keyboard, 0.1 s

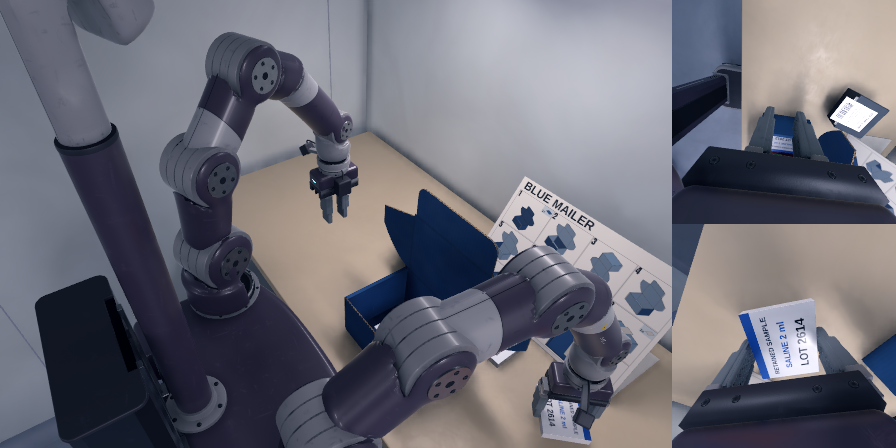R 404 880 461, 0 100 0, -98 0 18, 83. L -21 705 848, -1 100 -1, 85 1 52, 28. Base. Camera 951, -2 66 75, 100 3 0

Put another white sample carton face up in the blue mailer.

R> a6 r9 s11 e3 x2
